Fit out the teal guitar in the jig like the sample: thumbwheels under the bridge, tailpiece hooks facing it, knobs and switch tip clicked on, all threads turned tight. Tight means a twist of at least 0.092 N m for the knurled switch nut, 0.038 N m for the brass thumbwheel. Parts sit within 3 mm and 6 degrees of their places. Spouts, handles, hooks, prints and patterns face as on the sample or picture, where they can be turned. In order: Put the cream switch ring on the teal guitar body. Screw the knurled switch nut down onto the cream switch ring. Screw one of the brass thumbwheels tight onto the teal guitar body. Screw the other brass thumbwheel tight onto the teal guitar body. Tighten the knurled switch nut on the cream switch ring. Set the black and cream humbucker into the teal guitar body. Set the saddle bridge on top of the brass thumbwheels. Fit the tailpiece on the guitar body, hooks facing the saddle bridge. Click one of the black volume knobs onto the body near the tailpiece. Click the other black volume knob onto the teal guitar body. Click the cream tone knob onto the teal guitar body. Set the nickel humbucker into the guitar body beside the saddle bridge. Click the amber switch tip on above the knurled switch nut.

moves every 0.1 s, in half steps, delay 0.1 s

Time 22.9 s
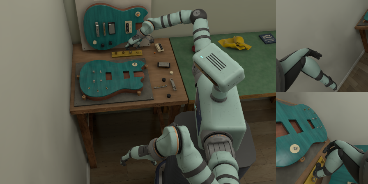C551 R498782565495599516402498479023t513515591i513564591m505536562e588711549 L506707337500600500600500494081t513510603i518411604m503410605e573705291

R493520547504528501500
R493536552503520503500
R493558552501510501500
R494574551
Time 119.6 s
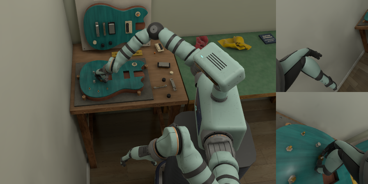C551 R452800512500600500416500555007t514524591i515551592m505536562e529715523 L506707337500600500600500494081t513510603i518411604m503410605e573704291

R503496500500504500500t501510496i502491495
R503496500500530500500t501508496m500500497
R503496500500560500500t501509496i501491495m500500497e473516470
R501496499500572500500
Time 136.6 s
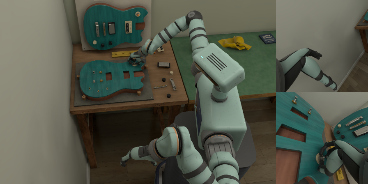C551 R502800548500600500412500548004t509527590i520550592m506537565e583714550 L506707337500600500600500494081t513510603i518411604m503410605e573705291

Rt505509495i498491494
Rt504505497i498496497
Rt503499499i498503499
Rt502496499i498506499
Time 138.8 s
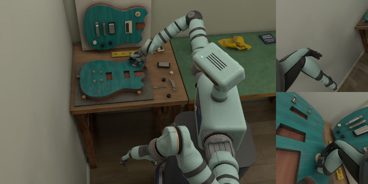C551 R502800549501600500413500549006t515525590i515551592m506537560e583714550 L507707337500600500600500494081t513510603i518411604m503410605e573705291

Rt501511495i502489494
Rt501512494i502488493m500500497
Rt501511495i502489494
Rm500500497
hold
Rt501514493i503486492m500500498
Rt502515492i504485491m500501498
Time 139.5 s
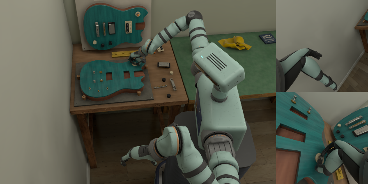C551 R502800549501600500413500549006t515525591i515551592m506537555e583714550 L506707337500600500600500494081t513510603i518411604m503410605e573705291

Rt502514493i503486492
Rt501515492i503485491
Rt501514493i503486492
Rt502516491i504484490
Rt502519490i504482488
Rt503521488i505480486
Rt503523486i505479484
Ri505478484
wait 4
R501498501
hold
hold
hold
Rt503522486i505479484
Rt503523485i505478483
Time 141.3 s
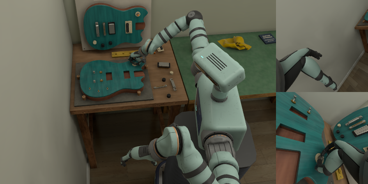C551 R502800549501600500413500549006t515525591i515551592m506538553e583714550 L507707337500600500600500494081t513510603i518411604m503410605e573705291

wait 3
R503498500500504500500
R503498500500508500500
R503498500499508501500t503521487i505480485
R503498500499508501500t503522486i505479484
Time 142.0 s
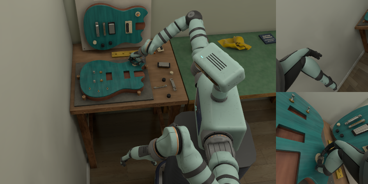C551 R502800549501600500415501552006t514525591i515551592m506538553e583714550 L506707337500600500600500494081t513510603i518411604m503410605e573705291

R503498500500508500500t503518489i504483488m500500499
R503498500500508500500i504482487
R501498501501508501500t503517490i504483489
R503498500501508501500t504518489i504482488
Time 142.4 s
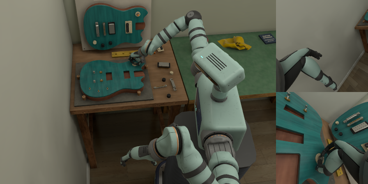C551 R502800549500600500418500557006t513525591i515551592m506538552e582714550 L506707337500600500600500494081t513510603i518411604m503410605e573705291

R503498500500506500500t504521487i504480485
R501498501500506500500t505523485i505479483
R503498500500508500500i505478483
R503498500500508500500
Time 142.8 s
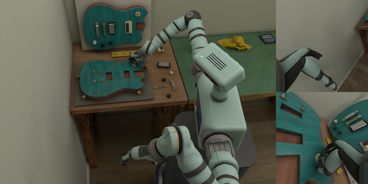C551 R502800549500600500421500561006t513525591i516551592m506538552e581714550 L507707337500600500600500494081t513510603i518411604m503410605e573705291

R503498500500508500500
R503498500500508500500
R503498500500508500500
R504498501500506500500
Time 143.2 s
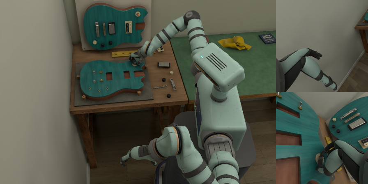C551 R502800549501600500425500566006t512526591i516551592m506538552e580714550 L506707337500600500600500494081t513510603i518411604m503410605e573705291

hold
R504498501500504500500
hold
hold
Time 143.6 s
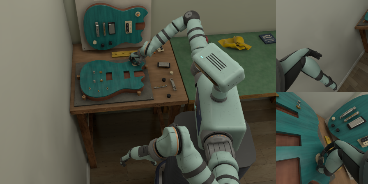C551 R502800549501600500426500568006t512526591i516551592m506538552e579714550 L506707337500600500600500494081t513510603i518411604m503410605e573705291

R504498501500504500500
hold
hold
R504498501500504500500
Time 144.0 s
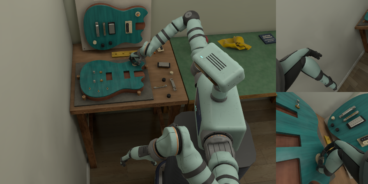C551 R502800549501600500427500569006t512526591i516551592m506538552e579714549 L506707337500600500600500494081t513510603i518411604m503410605e573705291

Rt508523484
R503498500500498500500
hold
hold
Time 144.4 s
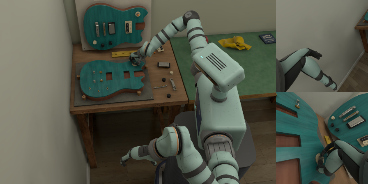C551 R502800549501600500427501569006t512526591i516551592m506538552e579714549 L506707337500600500600500494081t513510603i518411604m503410605e573705291

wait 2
Rt506516491i503485490
Rt501504498i500496498
Rt500499500i500501500
Rt500498500
Rt500497500i500502500
Rt500497500i500503500
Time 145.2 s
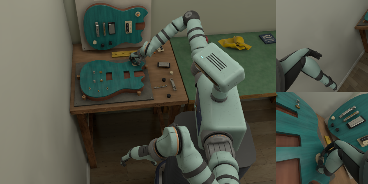C551 R502800549501600500427501569007t512525591i515551592m506538552e579714549 L506707337500600500600500494081t513510603i518411604m503410605e573705291

Rt500494500i499508500m500499502
Rt501491501i499512499m500499506
Ri498509499m500498506
Rt501496499i499505499m500499506
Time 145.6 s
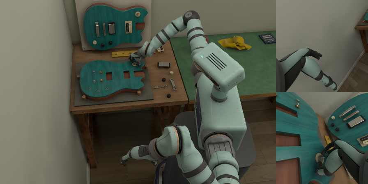C551 R502800549501600500427501569016t512519591i515558592m506537554e579714549 L507707337500600500600500494081t513510603i518411604m503410605e573705291

Rm500500505
Rt501501499
hold
hold
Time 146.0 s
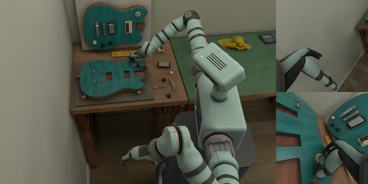C551 R502800549501600500427501569022t513515590i514563591m506536561e579714549 L507707337500600500600500494081t513510603i518411604m503410605e573705291

hold
hold
Rm499500501
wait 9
R503496500500496500500
R503496500500490500500
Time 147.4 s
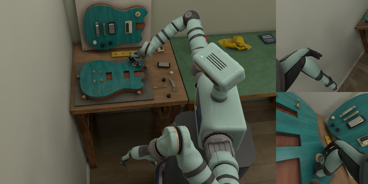C551 R502800549501600500427501569021t513516591i514563591m505536563e579714549 L506707337500600500600500494081t513510603i518411604m503410605e573705291

R500496500500488500500
R500496500500490500500
R503498500500490503500
R503498500500488503500
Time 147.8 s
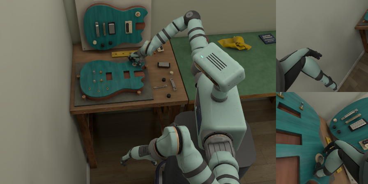C551 R502800549501600500422501562021t513516591i514563591m505536563e580714550 L507707337500600500600500494081t513510603i518411604m503410605e573705291

R503496500500488500500
R500496500500488500500
R501496499500488500500
R501498499500490500500
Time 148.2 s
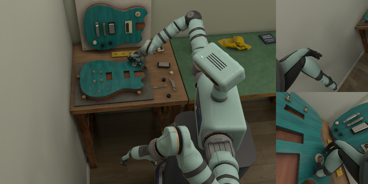C551 R502800549500600500416500555021t513516591i514563591m505536563e582715550 L507707337500600500600500494081t513510603i518411604m503410605e573705291

R503498500500490500500
R503496500500490500500
R503496500500494500500
hold
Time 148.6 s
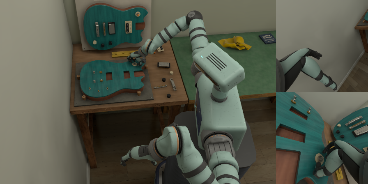C551 R502800549500600500412500548021t513516591i514563591m505536563e583715550 L506707337500600500600500494081t513510603i518411604m503410605e573705291

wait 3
R501498499
hold
hold
R503480497
R503460497
R503448500
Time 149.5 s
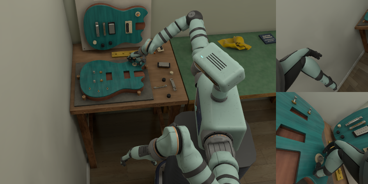C551 R502798549501600500412500548021t513516591i514563591m505536563e584714550 L506707337500600500600500494081t513510603i518411604m503410605e573705291

R503442500
R501438499
R501440499
R501462499
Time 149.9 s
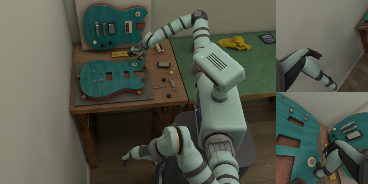C551 R502786549500600500412500548021t513516591i514563591m505536563e590714550 L507707337500600500600500494081t513510603i518411604m503410605e573705291

hold
hold
hold
Rt500499501i500501502
Rt501496506i500506508m500501509
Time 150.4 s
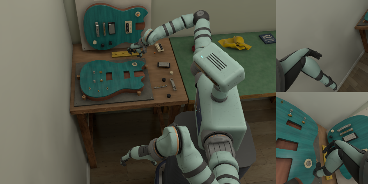C551 R502782549501600500412500548021t513516591i514563591m505536563e592714550 L506707337500600500600500494081t513510603i518411604m503410605e573705291

Rt501487512i501516513m499509527
Rt502479512i502520511m499533540
Rt500478507i504516505m499551533
Rt499486502m500540517
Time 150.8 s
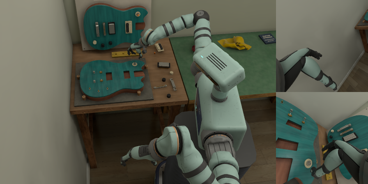C551 R502782549501600500412500548054t515500603i515582605m504552597e592714550 L507707337500600500600500494081t513510603i518411604m503410605e573705291

Rt498494499i503505499m500524502
Rt498498499m500511499
Rm500507500
hold
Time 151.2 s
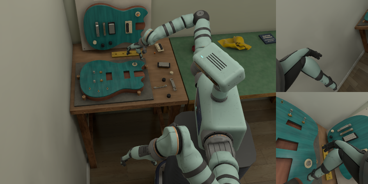C551 R502782549501600500412500548081t513491603i518589604m504587605e592714549 L506707337500600500600500494081t513510603i518411604m503410605e573705291

Rt500499500
Rt500501501i500499501m500499500
R503486500t500512502i500489502m500494500
R503468500t500517501i500484501m500488500
R501456499m500488500
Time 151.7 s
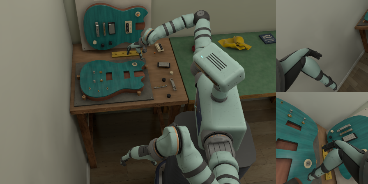C551 R502780549501600500412500548077t513495605i518583606m504586605e592714549 L506707337500600500600500494081t513510603i518411604m503410605e573705291

R501450499t500510500i500490500m500488500
R504462499t500504500m500489500
Rt500504500i500495500m500495500
R501494499t500503500m500495500
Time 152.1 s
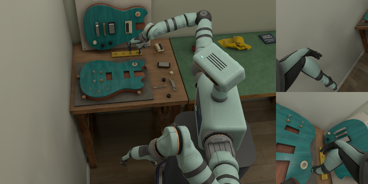C551 R502772549501600500412500548051t513508605i518571606m504572605e595714549 L507707337500600500600500494081t513510603i518411604m503410605e573705291

Rt500505500i500499500m500500499
Rt500499500i500499500m500499500
R501498501t500503500i500497500m500499500
R501500510500500503500t500499500i500499500
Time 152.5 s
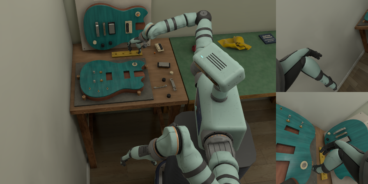C551 R502772549501600500412500548046t513510605i518568605m504570605e595714549 L506707337500600500600500494081t513510603i518411604m503410605e573705291

R500504523500502508500
R497508537501504513500i500501500
R497510554503504517500
R503510568506502520500e517496497
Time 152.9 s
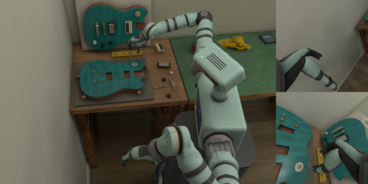C551 R501774555494600501413494550045t513510605i518568605m504569605e596714549 L507707337500600500600500494081t513510603i518411604m503410605e573705291

R510506578510500524500e520488494
R518504583513496524500e520484491
R528500585518490521500e518482490
R538494581521484518500e520478489
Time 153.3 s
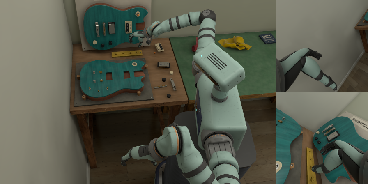C551 R503776573477597509415476547046t513510605i518568605m504569605e600712548 L507707337500600500600500494081t513510603i518411604m503410605e573705291

R550490572520476514500e516472487
R561490558518468504500
R568490540516462496500
R572490524513460490500
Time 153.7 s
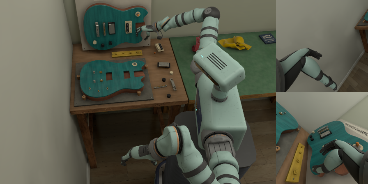C551 R515774588468593517410465524046t513510605i518568605m504569605e603705545 L507707337500600500600500494081t513510603i518411604m503410605e573704291

R575492510507458484500
R578494498500460477500e483468483
R576496491494464472500e476468484
R572494487493468470500e476474487
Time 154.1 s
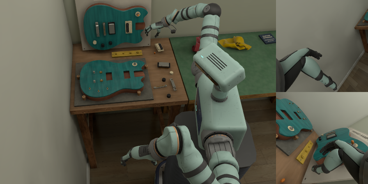C551 R531774590477597512403478493046t513510605i518568605m504569605e602698541 L507707337500600500600500494081t513510603i518411604m503410605e573705291

R565492486490474473500e477478489
R555492487489482475500e477484492
R542492489490488479500e482490493
R528492491493492487500e487494496
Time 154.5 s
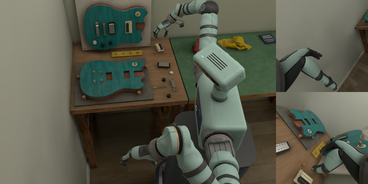C551 R545773587495600503403496477046t513510605i518568605m504569605e597693538 L507707337500600500600500494081t513510603i518411604m503410605e573704291

R514494494496496493500
R506496497
hold
hold
R503522497
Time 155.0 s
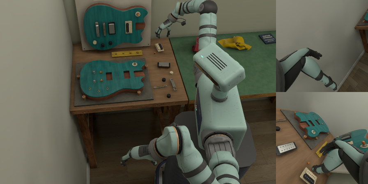C551 R548772586500600500403500474046t513510605i518568605m504569605e595692538 L507707337500600500600500494081t513510603i518411604m503410605e573705291

R501550501500498500500
R499564521
R497572540
R494572551501500501500
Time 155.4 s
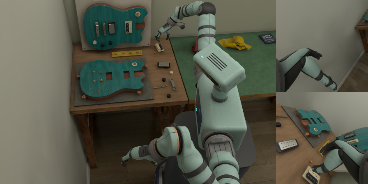C551 R548782588500600500404500473046t513510605i518568605m504569605e594698542 L507707337500600500600500494081t513510603i518411604m503410605e573705291

R493566558
R494554554
R496542541
R499522521
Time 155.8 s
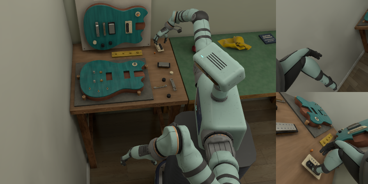C551 R546797600500600499404500473046t513510605i518568605m504569605e591717551 L506707338500600500600500494081t513510603i518411604m503410605e573705291

hold
hold
hold
hold
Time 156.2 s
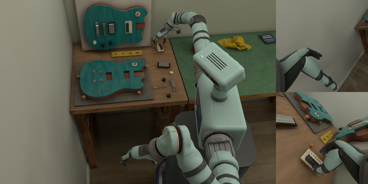C551 R546800602500600500404500473046t513510605i518568605m504569605e590722552 L506707337500600500600500494081t513510603i518411604m503410605e573705291

hold
R501494501
hold
hold
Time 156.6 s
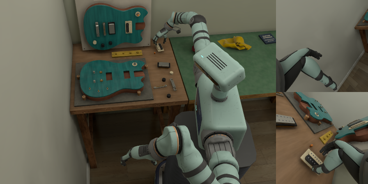C551 R546800603500600500404500473046t513510605i518568605m504569605e590722552 L507707337500600500600500494081t513510603i518411604m503410605e573705291

hold
R499506499
R497514497
R497518497
R500518497
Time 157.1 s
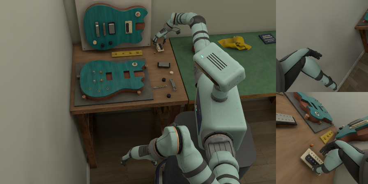C551 R545802603500600500404500473046t513510605i518568605m504569605e590724552 L507707337500600500600500494081t513510603i518411604m503410605e573705291

R501516499
R501514499
R503506497
R503500497
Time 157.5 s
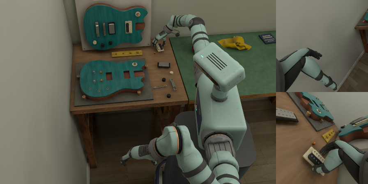C551 R545806603500600500404500473046t513510605i518568605m504569605e589727553 L507707337500600500600500494081t513510603i518411604m503410605e573705291

hold
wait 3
R501494499t500505500i500495500m500495500
hold
Ri500495500m500495500
